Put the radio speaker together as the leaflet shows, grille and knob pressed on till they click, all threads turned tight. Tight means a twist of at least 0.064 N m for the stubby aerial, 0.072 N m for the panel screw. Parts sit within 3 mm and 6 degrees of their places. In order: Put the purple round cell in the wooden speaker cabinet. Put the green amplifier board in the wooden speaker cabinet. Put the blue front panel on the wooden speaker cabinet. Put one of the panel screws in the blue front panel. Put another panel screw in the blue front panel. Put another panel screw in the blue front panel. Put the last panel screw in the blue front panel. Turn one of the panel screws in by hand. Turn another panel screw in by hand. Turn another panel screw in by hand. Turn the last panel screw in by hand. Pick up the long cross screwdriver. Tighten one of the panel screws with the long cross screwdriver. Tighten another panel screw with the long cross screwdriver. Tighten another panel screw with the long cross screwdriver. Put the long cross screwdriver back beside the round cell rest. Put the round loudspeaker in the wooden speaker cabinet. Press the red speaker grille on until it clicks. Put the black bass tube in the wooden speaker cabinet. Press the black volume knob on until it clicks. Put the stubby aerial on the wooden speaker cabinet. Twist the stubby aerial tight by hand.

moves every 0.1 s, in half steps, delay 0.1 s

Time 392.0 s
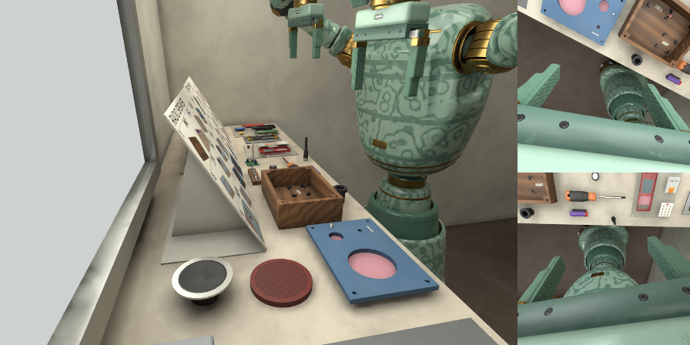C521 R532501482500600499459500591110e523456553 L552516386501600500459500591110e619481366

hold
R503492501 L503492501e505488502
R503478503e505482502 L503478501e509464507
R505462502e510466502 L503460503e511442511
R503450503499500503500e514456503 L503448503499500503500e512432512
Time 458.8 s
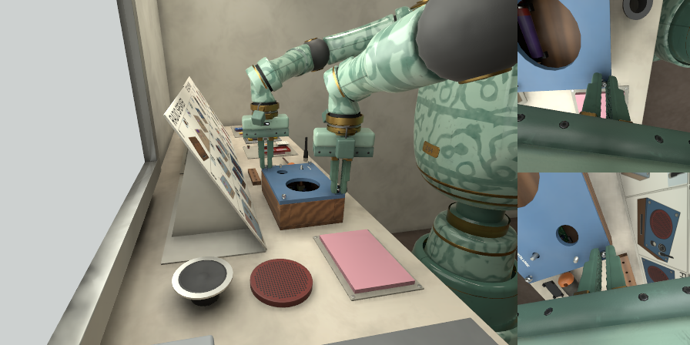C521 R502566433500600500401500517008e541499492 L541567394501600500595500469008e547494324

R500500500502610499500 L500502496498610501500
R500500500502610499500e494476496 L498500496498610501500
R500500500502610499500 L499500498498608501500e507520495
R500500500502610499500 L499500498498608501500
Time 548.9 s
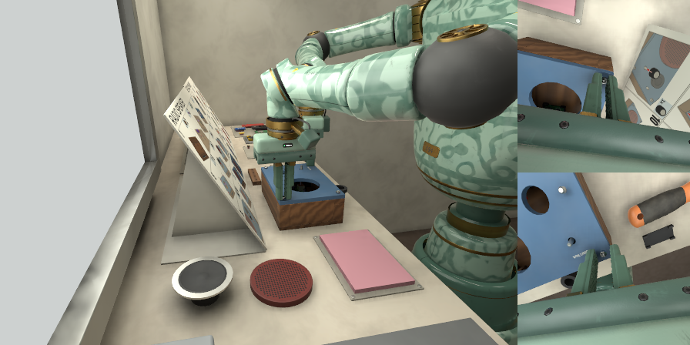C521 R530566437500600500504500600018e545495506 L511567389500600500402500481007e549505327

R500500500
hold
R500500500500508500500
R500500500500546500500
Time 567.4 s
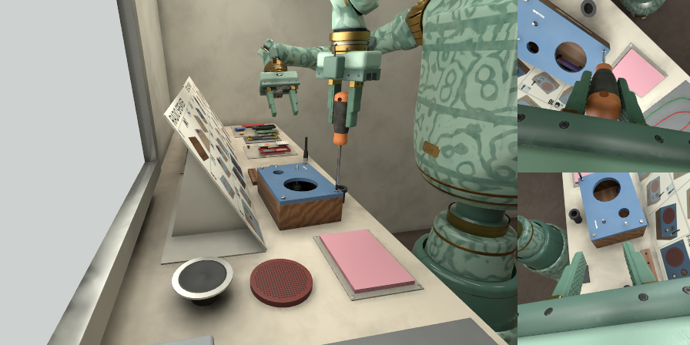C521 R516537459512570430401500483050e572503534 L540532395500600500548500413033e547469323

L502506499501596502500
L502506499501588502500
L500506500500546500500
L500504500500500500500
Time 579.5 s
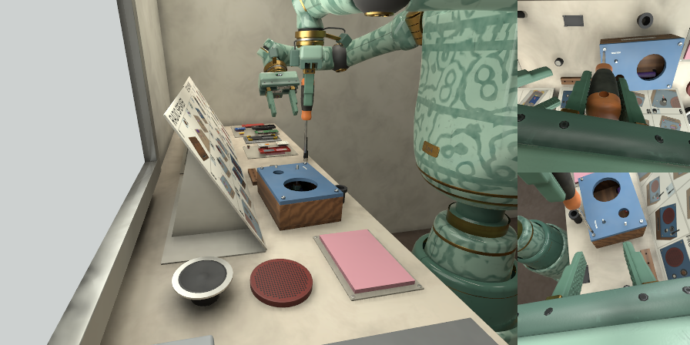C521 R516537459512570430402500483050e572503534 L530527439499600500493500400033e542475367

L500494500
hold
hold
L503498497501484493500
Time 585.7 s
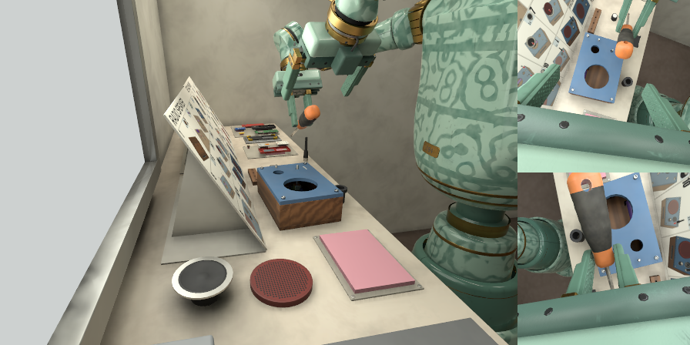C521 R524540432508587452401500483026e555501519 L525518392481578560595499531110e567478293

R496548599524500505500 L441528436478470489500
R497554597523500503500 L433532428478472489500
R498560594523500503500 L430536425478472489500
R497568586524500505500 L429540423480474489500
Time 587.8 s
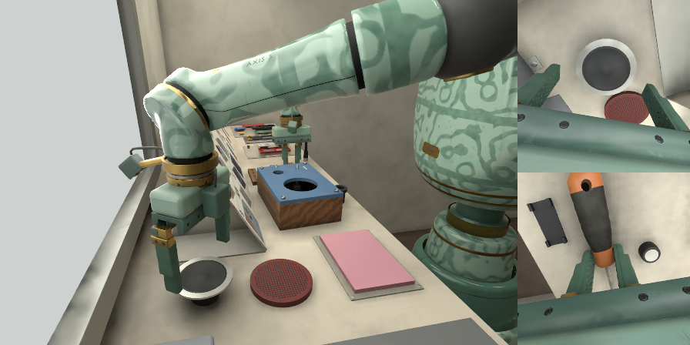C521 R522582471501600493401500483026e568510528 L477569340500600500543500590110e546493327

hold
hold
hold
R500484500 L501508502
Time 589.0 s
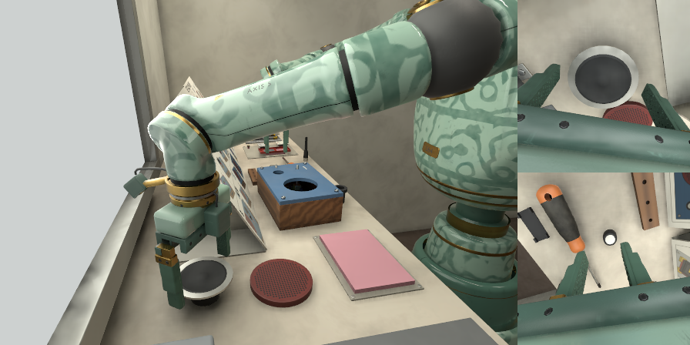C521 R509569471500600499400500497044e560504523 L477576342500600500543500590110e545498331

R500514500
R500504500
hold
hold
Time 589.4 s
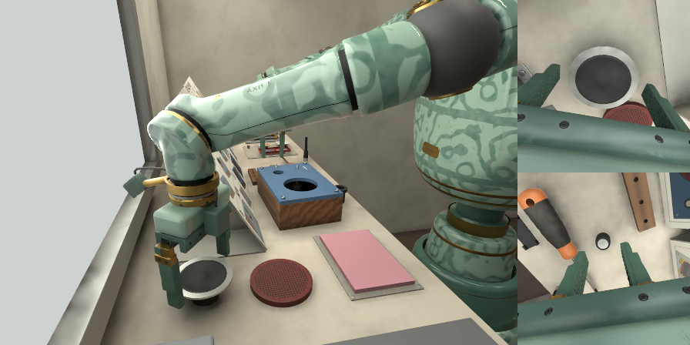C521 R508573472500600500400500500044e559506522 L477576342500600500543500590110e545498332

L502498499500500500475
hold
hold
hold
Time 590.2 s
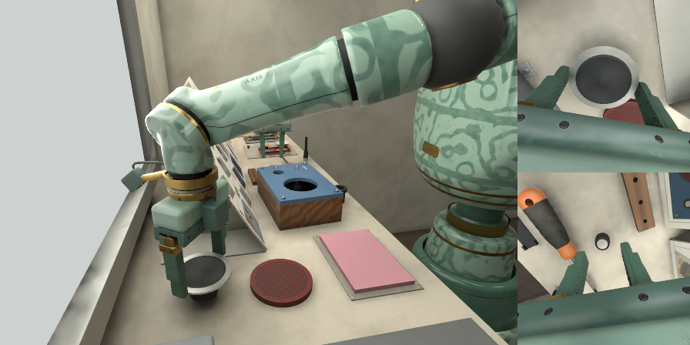C521 R507573472500600500400500500044e559506521 L477572342500600500543500590088e545495330

L553428534500492500500
L572448548502492499500
L583466559501494497500
L585476564501494497500e515462472
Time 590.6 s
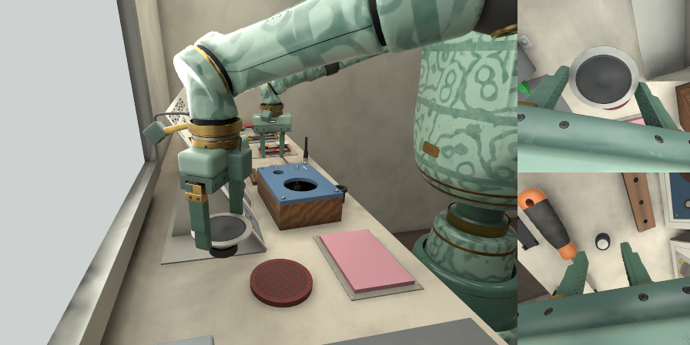C521 R508573472500600500400500500044e559506521 L489557350499600500537501593088e550481314

L583480570502494499500
L582482572502494499500
L579484576501494497500
L574486580499494498500
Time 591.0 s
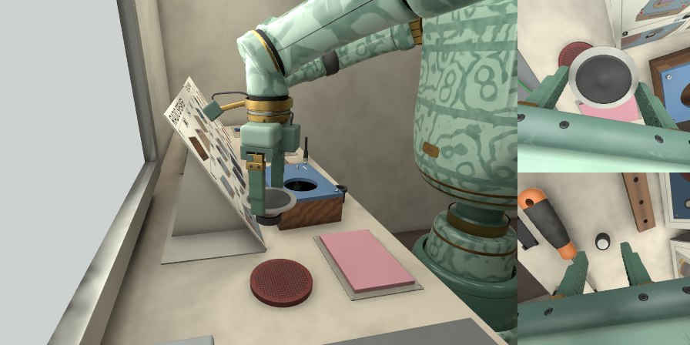C521 R508573472500600500400500500044e559506522 L507553364500600500533500594088e552475312

L567488585500494500500
L563490589502494499500
L552492595502492499500
L539494601502492499500
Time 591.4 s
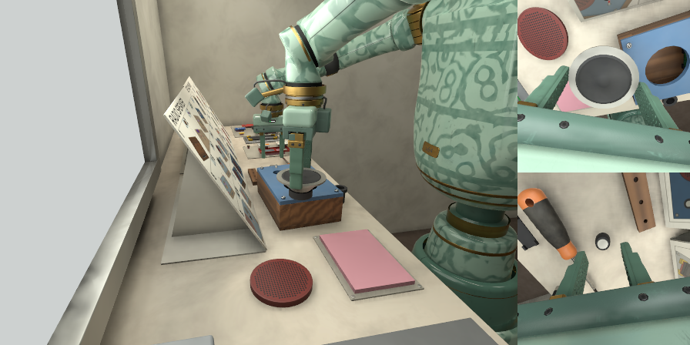C521 R508573472500600500400500500044e559506521 L520552380500600500529500596088e549471318

L519500598500490500500
L495506593500488500500
L485516569502488499500
L487530536503492501500
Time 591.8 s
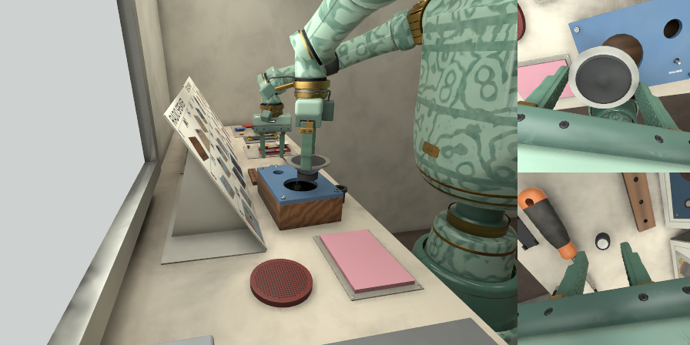C521 R508573472500600500400500500044e559506521 L524552401500600499521501598088e543471336

L494528511501496502500
L498514501
hold
hold
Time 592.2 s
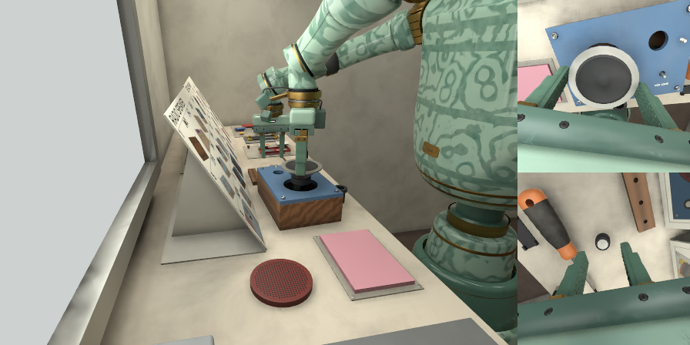C521 R508573472500600500400500500044e559506521 L522557406500600500517500598088e541474341

hold
L499518498
L499536498502500499500
L499540498
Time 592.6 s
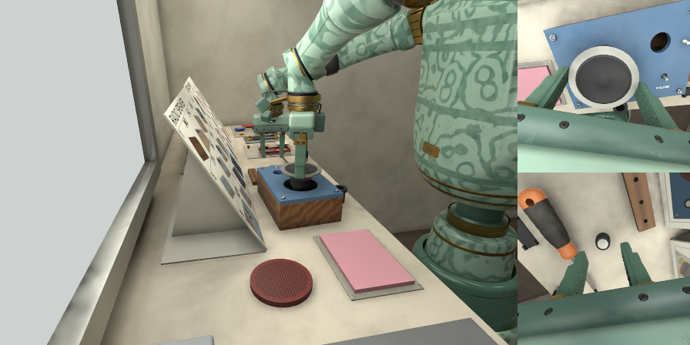C521 R508573472500600500400500500044e559506522 L522560406500600500518500598088e541476342

L499532498
L502522499
L503514501
hold
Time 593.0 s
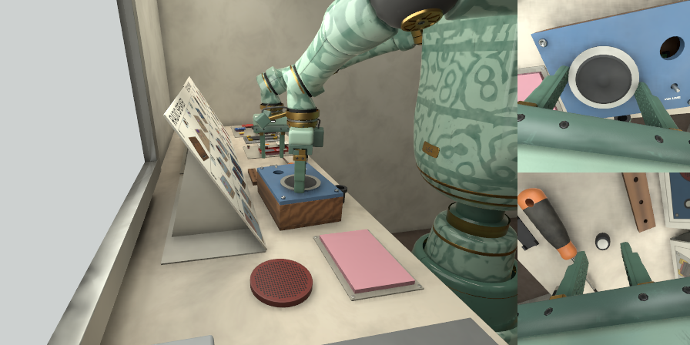C521 R508573472500600500400500500044e559506522 L522567405500600500517499598088e541481342

hold
hold
L502500499500500500522
hold
hold
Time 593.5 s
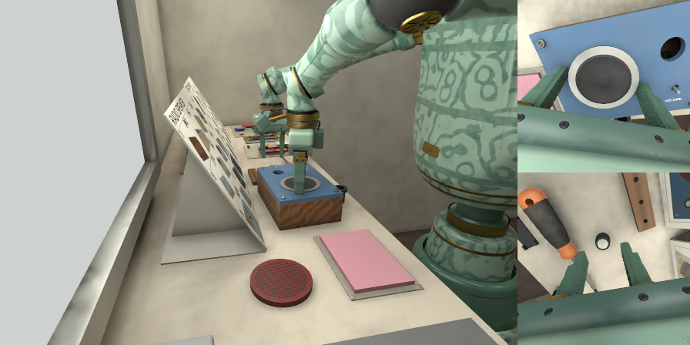C521 R508573472500600500400500500044e559506522 L522568406500600500518500598110e541482342

hold
L498488490
L494470474
L488466449
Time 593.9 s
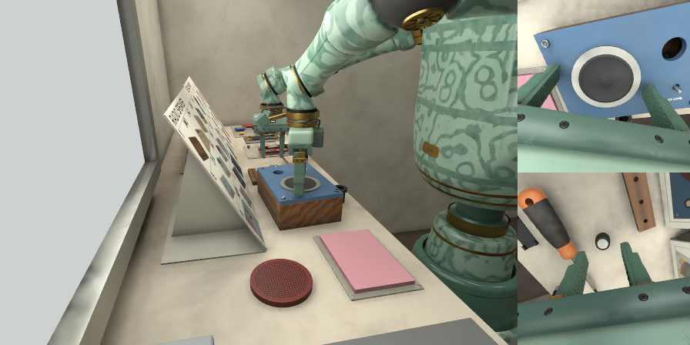C521 R508573472500600500400500500044e559506522 L521566404500600500517500598110e541481341

L482480421
L477494403
L474502396
L476506395
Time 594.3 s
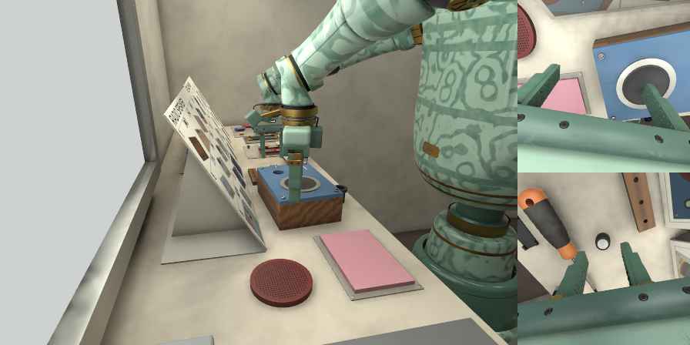C521 R508573472500600500400500500044e559506522 L516563384500600501518499598110e546478323

L477508397
L475512398
L475516398e531508448
L477524403e526510459
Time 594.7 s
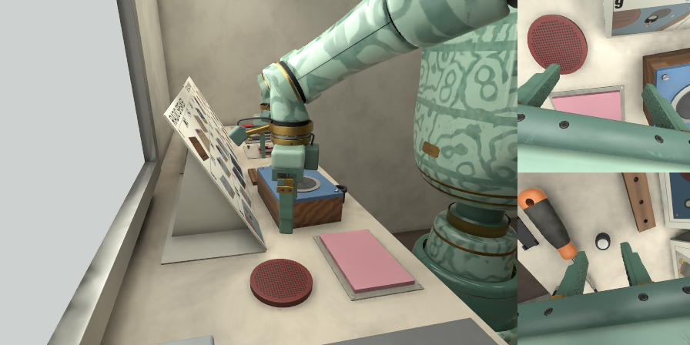C521 R508573472500600500400500500044e559506522 L510565361501600501518499598110e553481310

L479532413
L484538435
L493542466
L498534490
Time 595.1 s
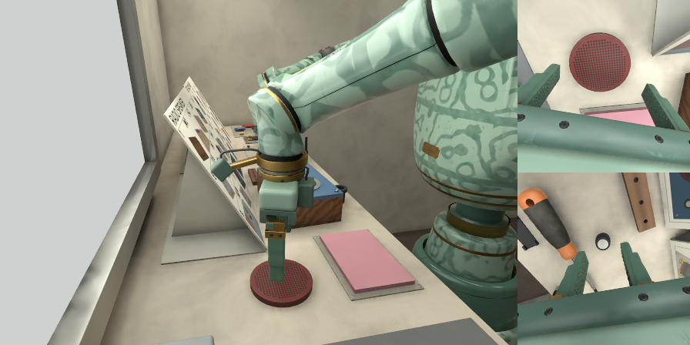C521 R508573472500600500400500500044e559506522 L507572348501600501518499598110e556484305

L499516498498500501500
hold
hold
L503518501
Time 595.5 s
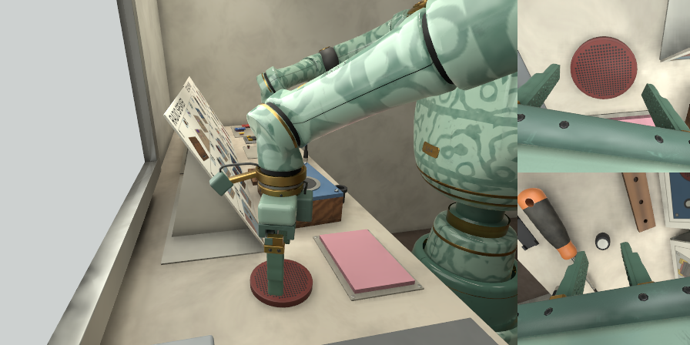C521 R508573472500600500400500500044e559506522 L507576347500600500518500598110e556487306

L503536501
L502538499
L500528500
L500514500
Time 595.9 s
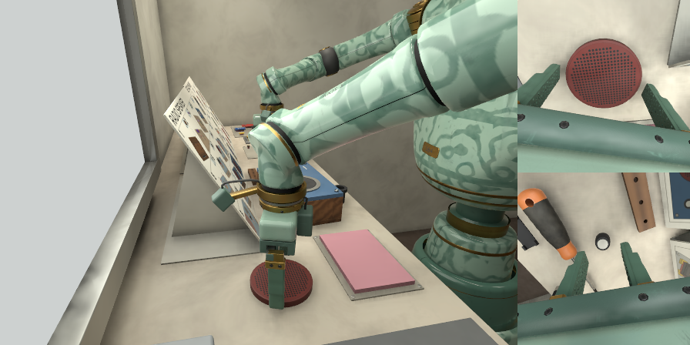C521 R508573472500600500400500500044e559506522 L507583347501600500517500598110e555490307

hold
hold
L502500499500500500470
hold
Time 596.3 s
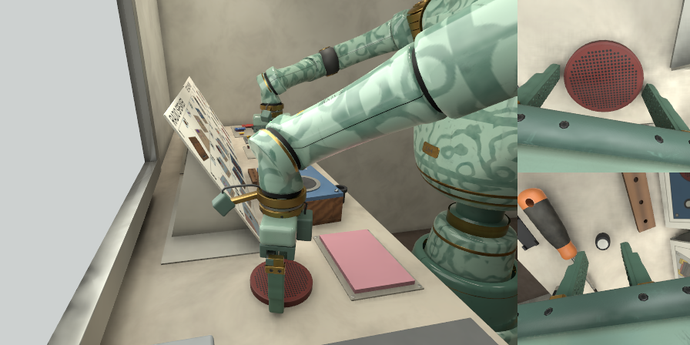C521 R508573472500600500400500500044e559506522 L507584347500600500518500598099e555492307

hold
hold
L501494502
L502470506
L504444514
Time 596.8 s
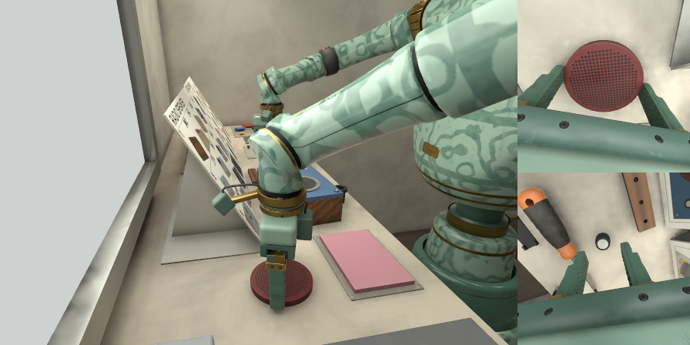C521 R508573472500600500400500500044e559506522 L507583347501600500518500598099e555492307

L510432535
L516430559
L519440577500500500500
L521450587
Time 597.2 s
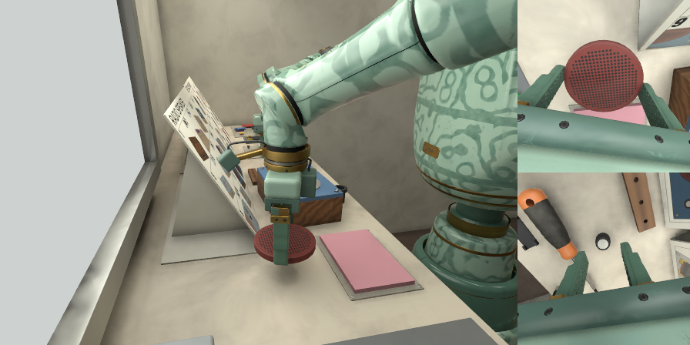C521 R508573472500600500400500500044e559506522 L509569356500600500517500598099e555484307

L522460590e470468549
L525464591
L526470593
L525474596
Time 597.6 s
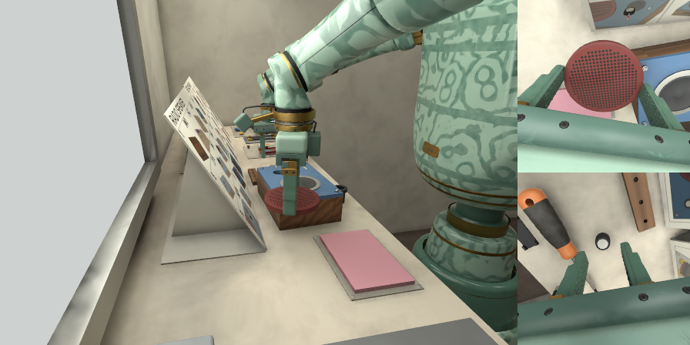C521 R508573472500600500400500500044e559506521 L514560376500600500517500598099e549477317

L525478596
L524480594
L522486590
L519498579
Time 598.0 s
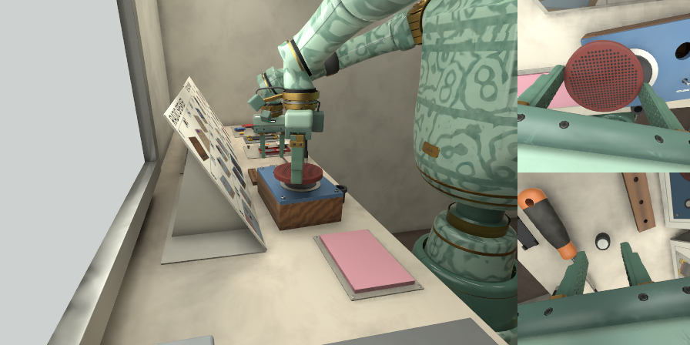C521 R508573472500600500400500500044e559506521 L520556397500600500517500598099e544473332

L514516548
L506528519
L502522504
hold
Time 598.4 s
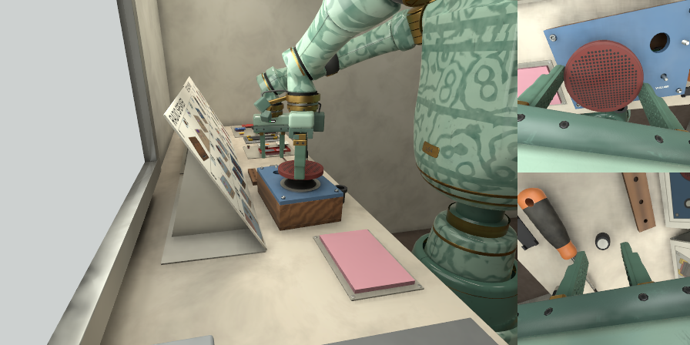C521 R508573472500600500400500500044e559506521 L522560406500600500517500598099e541476342

hold
hold
L502512499
L502526499
L502528499
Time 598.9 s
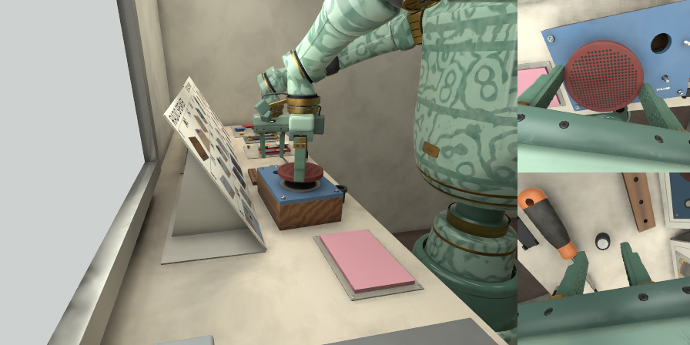C521 R508573472500600500400500500044e559506522 L522561406500600500517500598099e541477342

L502522499
L502518499
L500516500
L500514500
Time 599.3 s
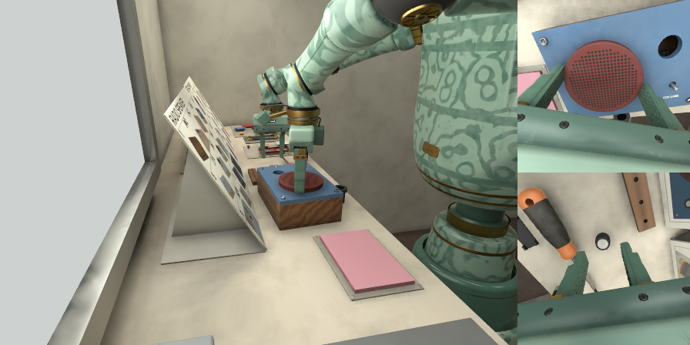C521 R508573472500600500400500500044e559506522 L522566406500600500517500598099e541480342

L500520500
L500524500
L502526499
hold
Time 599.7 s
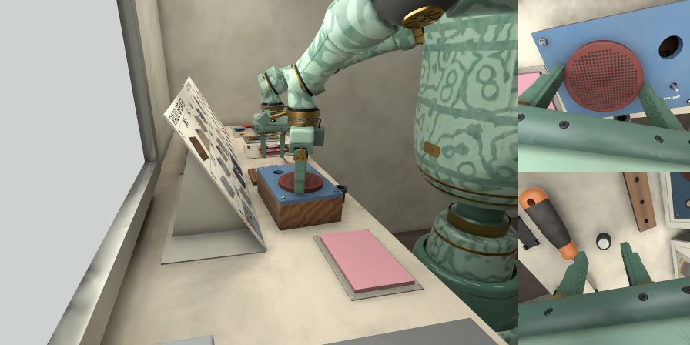C521 R508573472500600500400500500044e559506521 L522567406500600500517500598099e541481343

L502520499
L502512499
L502504499
hold
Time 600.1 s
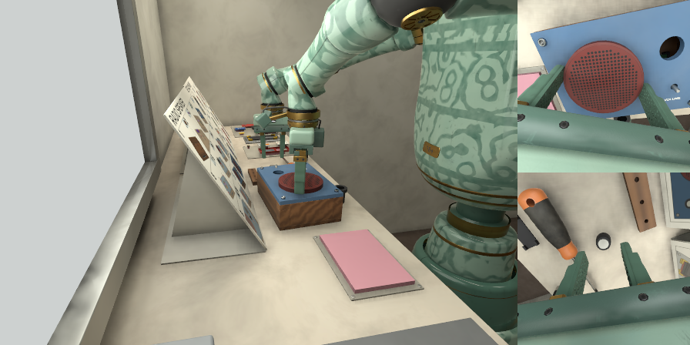C521 R508573472500600500400500500044e559506521 L522567406500600500517500598099e541481343

hold
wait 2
L501498502
L501494502
hold
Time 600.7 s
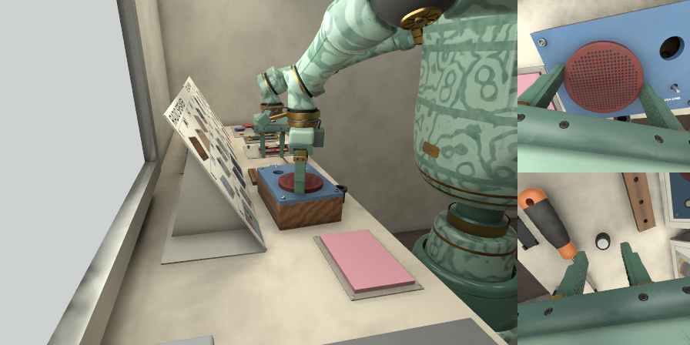C521 R508573472500600500400500500044e559506522 L522567406500600500517500598099e541481343

hold
L502494499500500500511
hold
hold
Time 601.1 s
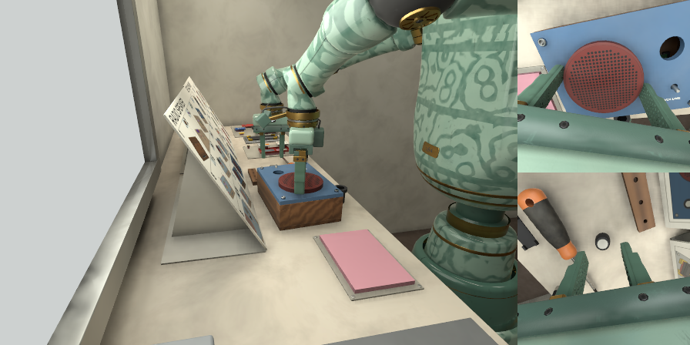C521 R508573472500600500400500500044e559506522 L522567406500600500517500599110e541481343

hold
L503496501
L514476507500494500500
L532458515500486500500
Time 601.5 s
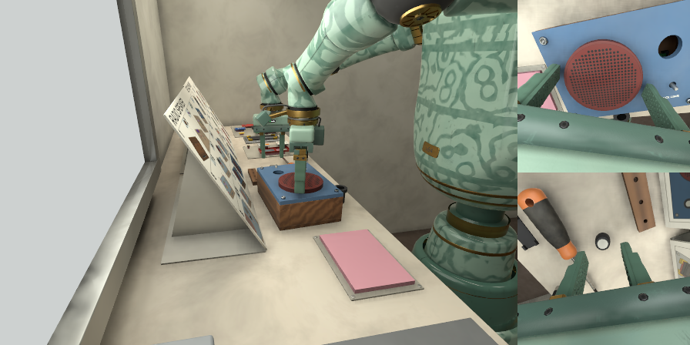C521 R508573472500600500400500500044e559506522 L523564406500600500516500599110e541479343

L563468528500480500500
L589490541500478500500
L596512543500478500500
L585526538502480499500
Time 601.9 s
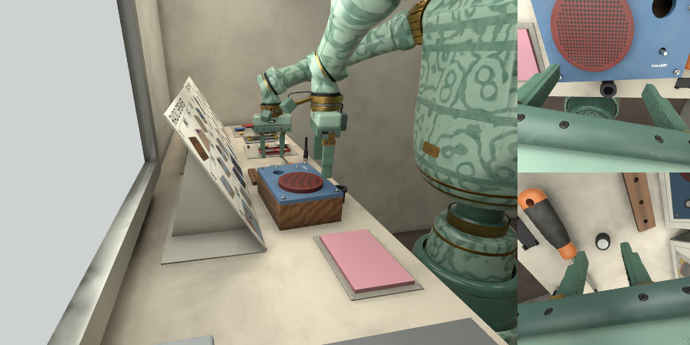C521 R508573472500600500400500500044e559506522 L537560413500600500502500600110e541473346

L556538525502484499500
L524542512500490500500
L508526503
L502508499501498497500
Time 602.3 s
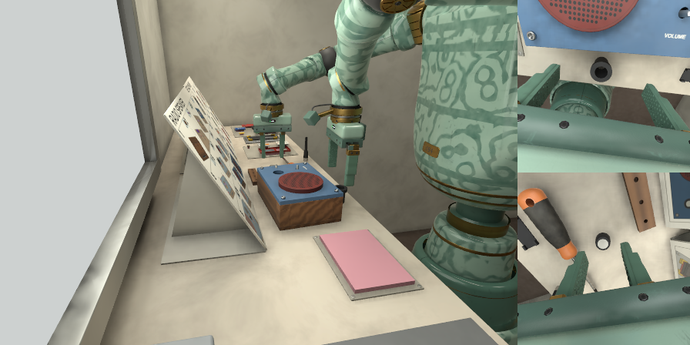C521 R508573472500600500400500500044e559506521 L547568417499600499492500600110e541476355

hold
L500498500500500500500
hold
L500500500500500500460
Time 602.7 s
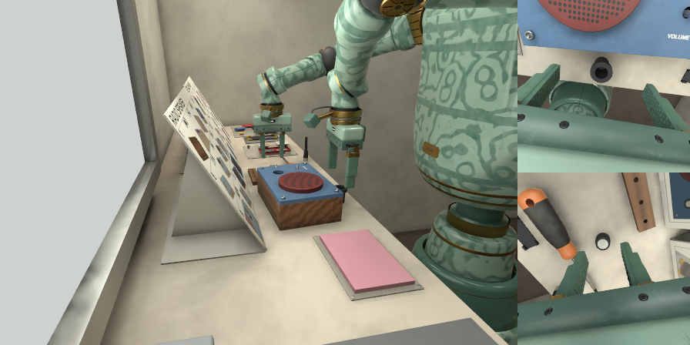C521 R508573472500600500400500500044e559506522 L547569417500600500491500600110e541477355

L502500499500500500460
L502500499500500500460
L500498500500500500483
hold
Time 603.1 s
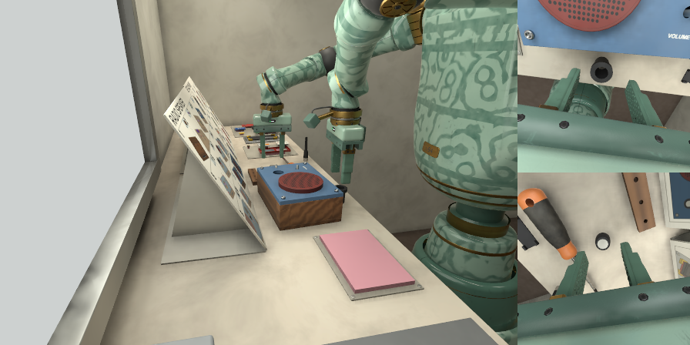C521 R508573472500600500400500500044e559506522 L547569417500600500491500600054e541477355

hold
L502502499
L503518497
L504536494
L503538497
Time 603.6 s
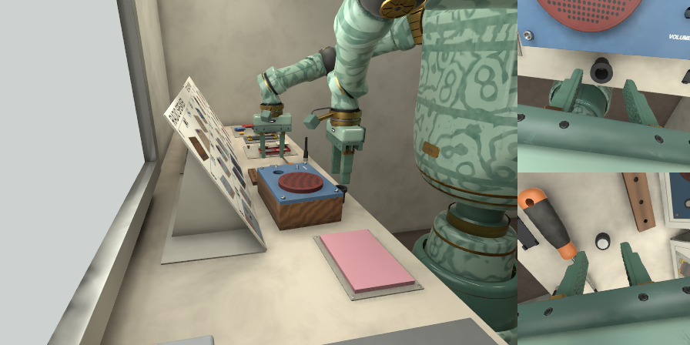C521 R508573472500600500400500500044e559506522 L547570417500600500491500600054e541478355

L504528498
L502514499
L500504500501500502500
hold
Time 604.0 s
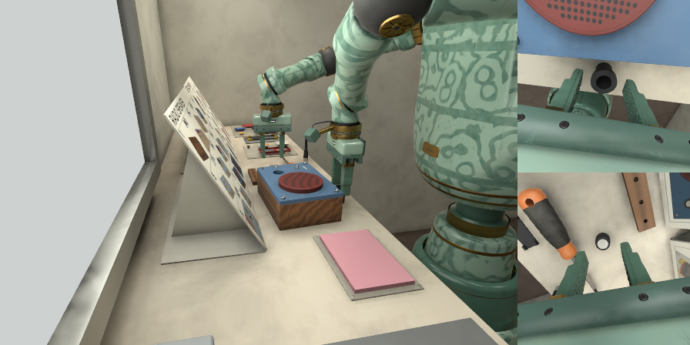C521 R508573472500600500400500500044e559506522 L548577416500600500491500600054e541482355

L502500499
L502500499500500500460
L502500499500500500460
L500498500500500500460
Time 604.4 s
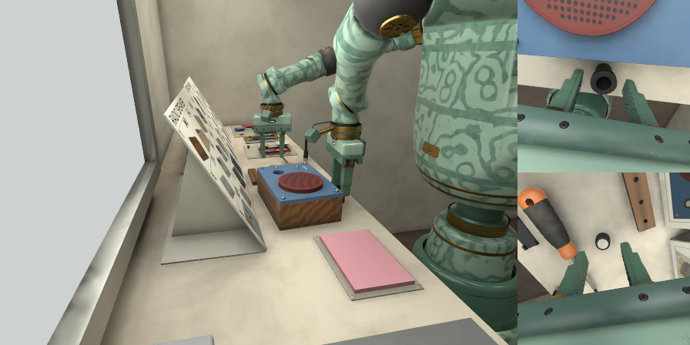C521 R508573472500600500400500500044e559506522 L548577416500600500491500600040e541483355

hold
L500494500
L502468499
L500438500500502500500
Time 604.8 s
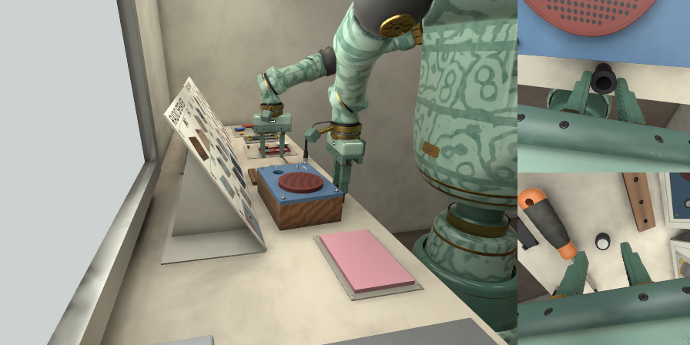C521 R508573472500600500400500500044e559506522 L548576416500600500491500600032e541482355

L494428502496516500500
L487434501493530499500
L476446505491536499500
L462454507492538501500
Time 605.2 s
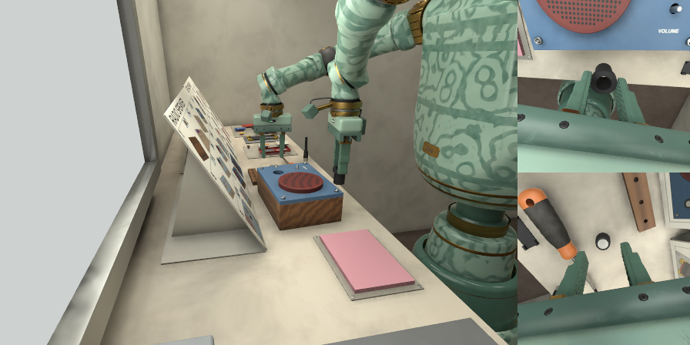C521 R508573472500600500400500500044e559506522 L546563416500600498503502600032e541472354

L451462512492538501500
L443470515492538501500
L437476515493538503500
L434482514493538505500
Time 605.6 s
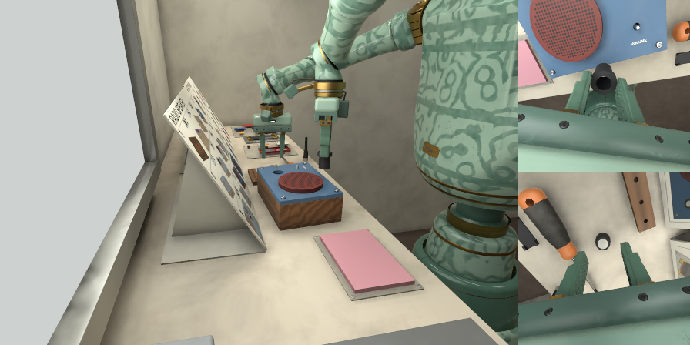C521 R508573472500600500400500500044e559506522 L536554419498600492531508595032e541470357

L435486516493538505500
L437490515493538505500
L441496514494538507500
L449500512494538507500
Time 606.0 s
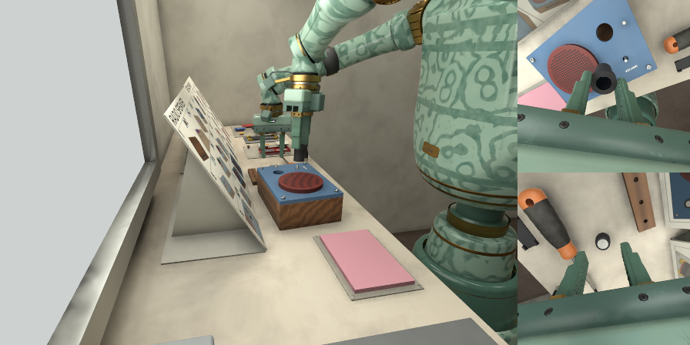C521 R508573472500600500400500500044e559506522 L522551422493599488556513581032e542473362

L459504511494538507500
L469512509494536507500
L483522505498526505500
L494530502500516504500
